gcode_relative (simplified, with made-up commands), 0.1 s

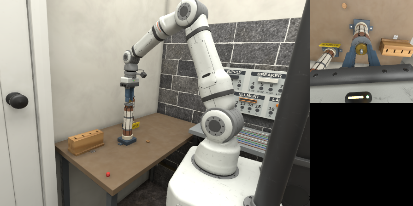R 550 -149 255, 0 0 -100, 1 100 0, 26. Base. Camera 42 585 450, 42 -88 -23, -89 -45 9

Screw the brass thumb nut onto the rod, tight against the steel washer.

G91 G1 X0.0 Y0.0 Z0.0 A0.0 B0.0 C-12.0 S22.4
